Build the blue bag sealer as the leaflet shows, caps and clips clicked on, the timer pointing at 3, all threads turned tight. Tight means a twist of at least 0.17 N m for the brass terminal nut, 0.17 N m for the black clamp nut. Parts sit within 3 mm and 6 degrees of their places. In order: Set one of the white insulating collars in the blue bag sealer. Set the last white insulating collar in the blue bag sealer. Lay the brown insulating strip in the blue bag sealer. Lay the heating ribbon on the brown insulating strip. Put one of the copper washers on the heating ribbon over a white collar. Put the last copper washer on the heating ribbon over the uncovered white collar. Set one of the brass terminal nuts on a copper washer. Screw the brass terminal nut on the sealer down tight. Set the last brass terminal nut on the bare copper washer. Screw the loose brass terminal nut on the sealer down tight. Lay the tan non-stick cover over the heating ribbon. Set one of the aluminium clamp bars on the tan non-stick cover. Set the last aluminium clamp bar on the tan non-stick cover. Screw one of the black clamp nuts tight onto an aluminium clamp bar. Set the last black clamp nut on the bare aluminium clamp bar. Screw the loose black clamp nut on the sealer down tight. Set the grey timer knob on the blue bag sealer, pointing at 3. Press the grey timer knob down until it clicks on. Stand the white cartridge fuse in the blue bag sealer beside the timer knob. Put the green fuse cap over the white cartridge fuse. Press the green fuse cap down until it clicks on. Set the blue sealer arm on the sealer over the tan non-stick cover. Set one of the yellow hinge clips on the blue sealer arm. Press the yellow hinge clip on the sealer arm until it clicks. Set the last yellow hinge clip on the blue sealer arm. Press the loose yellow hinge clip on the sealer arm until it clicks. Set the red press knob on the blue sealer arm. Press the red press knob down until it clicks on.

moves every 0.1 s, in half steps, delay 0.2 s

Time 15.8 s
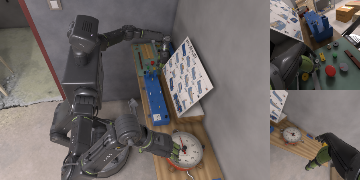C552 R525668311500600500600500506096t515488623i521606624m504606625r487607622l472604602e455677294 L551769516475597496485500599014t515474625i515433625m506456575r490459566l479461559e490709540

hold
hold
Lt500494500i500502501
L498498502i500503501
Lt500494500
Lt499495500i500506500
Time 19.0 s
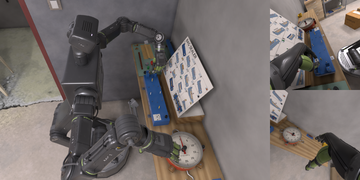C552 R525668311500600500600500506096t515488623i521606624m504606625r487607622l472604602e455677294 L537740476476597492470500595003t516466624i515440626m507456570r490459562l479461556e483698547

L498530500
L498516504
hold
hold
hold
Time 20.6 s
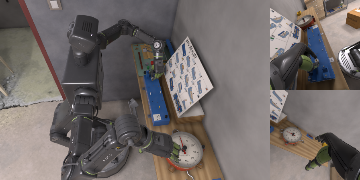C552 R525668311500600500600500506096t515488623i521606624m504606625r487607622l472604602e455677294 L536751472477597492468500595003t515466624i515440626m507456570r490459562l478460555e483703546

L498518502
L498512502
L498506502
hold
hold
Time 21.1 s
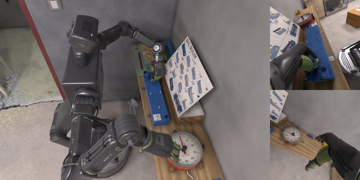C552 R525668311500600500600500506096t515488623i521606624m504606625r487607622l472604602e455677294 L536757472476597492468500595003t515466624i515440626m507456570r490459562l478460555e483705546

Lt500498500i500502500
Lt501500500i500501500
Lt500502500i500498500
Lt500504500i500496500
Lt500504500i500495500
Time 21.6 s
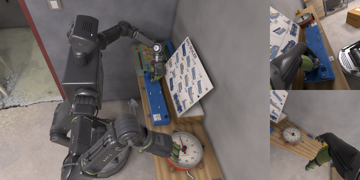C552 R525668311500600500600500506096t515488623i521606624m504606625r487607622l472604602e455677294 L536757472476597492468500595005t515467625i515439626m507456570r490459562l478460555e483705546

hold
Lt500503500i499497500
Lt500501500
hold
hold
hold
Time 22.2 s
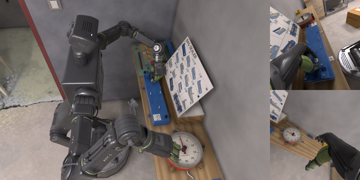C552 R525668311500600500600500506096t515488623i521606624m504606625r487607622l472604602e455677294 L536757472476597492468500595011t515472625i515434626m507456570r490459562l478460555e483705546

hold
L498486502
L498468502i500500499
L500446502m500500502r500500502l500500501e500476504
L500432504500498500500i500501500l500500502e498468506
L501442520500488500500m500500502r500500502
L502464536500480500500m500500502r500500502l500500502
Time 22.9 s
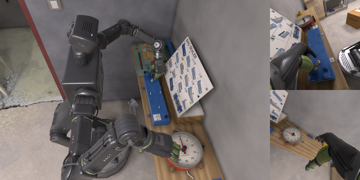C552 R525668311500600500600500506096t515488623i521606624m504606625r487607622l472604602e455677294 L536748473477597492468500595011t515472625i515434625m507456571r490459562l478460556e483702546

L503482554498472502500r500500502
L504490564498466500500m499500502r500500502
L506494566500462500500l501501501
L509496563500462500500
L513500559500464500500m500500501
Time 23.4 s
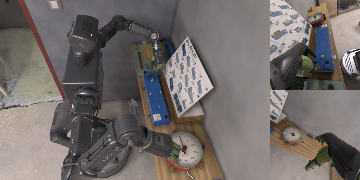C552 R525668311500600500600500506096t515488623i521606624m504606625r487607622l472604602e455677294 L538741485479597485446501584011t515472625i515435626m506456573r490460565l478460558e474698552

L515506555500464500500
L519512551500462500500l500500501
L525516547500462500500
L530522544500464500500
L534528538500464500500
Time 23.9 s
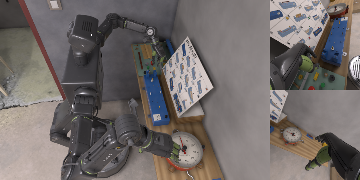C552 R525668311500600500600500506096t515488623i521606624m504606625r487607622l472604602e455677294 L543743500485597478420501560011t515472625i515435626m506457574r490460566l479461559e464697556

L538532534500462500500e506500498
L540532532500462500500e512496497
L540534532502464500500e514504495
L538534532502464498500
L538534532500462498500
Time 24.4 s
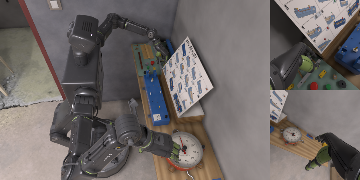C552 R525668311500600500600500506096t515488623i521606624m504606625r487607622l472604602e455677294 L554751509493596474404500528011t515472625i515435626m506457574r490460566l479461560e464698556

L539534528500464500500
L533532524500470500500
L525532519500476498500
L511532513
L502528504502496500500
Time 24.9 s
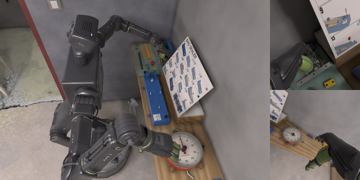C552 R525668311500600500600500506096t515488623i521606624m504606625r487607622l472604602e455677294 L566762517502596473400500495011t515472625i515435626m506457574r490460566l479461560e469701554

L498516500
hold
hold
L498498502
L498500502
L498506500
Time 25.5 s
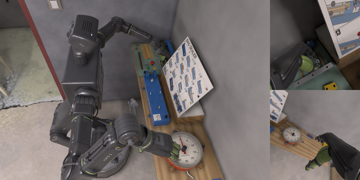C552 R525668311500600500600500506096t515488623i521606624m504606625r487607622l472604602e455677294 L566766518502596473400500493011t515472625i515435626m506457574r490460566l479461560e470703553

L500514500
L500516500
L498512500
L496506500
hold
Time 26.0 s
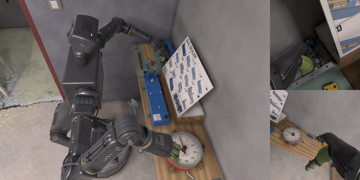C552 R525668311500600500600500506096t515488623i521606624m504606625r487607622l472604602e455677294 L566770518502596473400500493011t515472625i515435626m506457574r490460566l479461560e471704553

hold
hold
L500500500
L500500500498502498500
hold
L498502500500500500500
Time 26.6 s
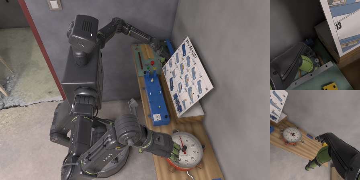C552 R525668311500600500600500506096t515488623i521606624m504606625r487607622l472604602e455677294 L566770518502596473400500493010t515472624i515435626m506457574r490460566l479461560e471704553

Lt501501500
hold
Lt501495500i501506500
Lt500495500
Li500506500
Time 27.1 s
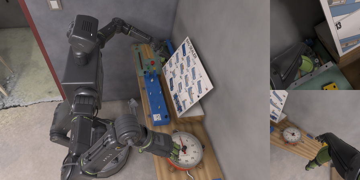C552 R525668311500600500600500506096t515488623i521606624m504606625r487607622l472604602e455677294 L566770518502596473400501494010t515472624i515435626m506457574r490460566l479461560e471704553

Lt500495500i501506500
Lt500495500i501506500
L500502502t500496499i500504499l500500499
Li500504498m500500498r500500498l500500498
Lm500500497r500500497l500500497
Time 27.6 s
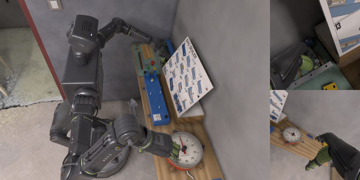C552 R525668311500600500600499506096t515488623i521606624m504606625r487607622l472604602e455677294 L566770517502596473400501494004t515468625i516442627m506456574r490460566l479461560e471704553

hold
Li500502499m500500497r500500498l501500498
hold
L498500502
L498490502
L500476502
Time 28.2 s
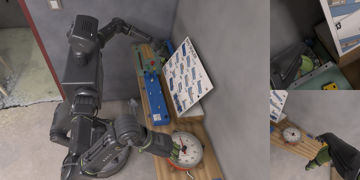C552 R525668311500600500600500506096t515488623i521606624m504606625r487607622l472604602e455677294 L566770517502596473400500494004t515469625i516442625m506456570r490460563l479461556e471704553

L500450500
L498428500e490474507
L496414500e490470507
L494410496e492474506
L485412483e486474507
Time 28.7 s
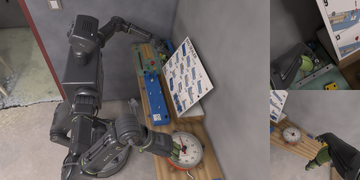C552 R525668311500600500600500506096t515488623i521606624m504606625r487607622l472604602e455677294 L566761518502596473400501494004t515468625i516442625m506456570r490460562l479461556e470701554

L472418466
L455436443498498502500
L444456425498496502500
L449476411
L461488402500498502500t501495499m500500499r500499499
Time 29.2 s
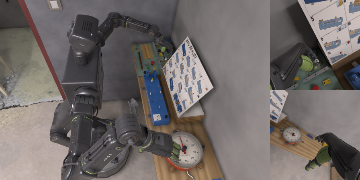C552 R525668311500600500600500506096t515488623i521606624m504606625r487607622l472604602e455677294 L560739510502596473400500493004t515468625i516442625m506456570r490460562l479461556e466694556

L476498395500498502500e549496483
L486506391e564496471
L490510391500498502500e576498462
L492508391
L490508391498498502500
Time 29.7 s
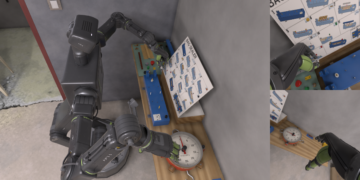C552 R525668311500600500600500506096t515488623i521606624m504606625r487607622l472604602e455677294 L551737483502596473400499491004t515468625i516441626m506456569r490459562l479461556e474693552

L490510391498496502500
L490510393e578502430
L490510393500498500500
L490508393500498500500
L490508393498498500500
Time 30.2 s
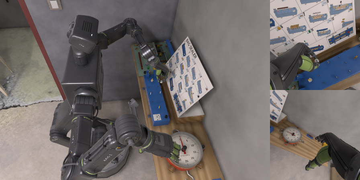C552 R525668311500600500600500506096t515488623i521606624m504606625r487607622l472604602e455677295 L549740453501596472401497488004t515468625i516441626m506456569r490459562l479461556e496694536

L490508395498498500500e556504401
L489508401500498500500
L492508421500498500500
L493512446
L495518476
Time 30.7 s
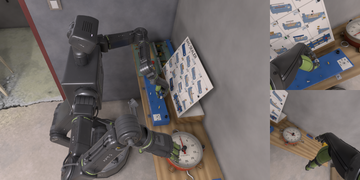C552 R525668311500600500600500506096t515488623i521606624m504606625r487607622l472604602e455677295 L546743423501596472401497486004t515468625i516441626m506456569r490459562l479461556e513696510

L496524496
L498516502
hold
hold
hold
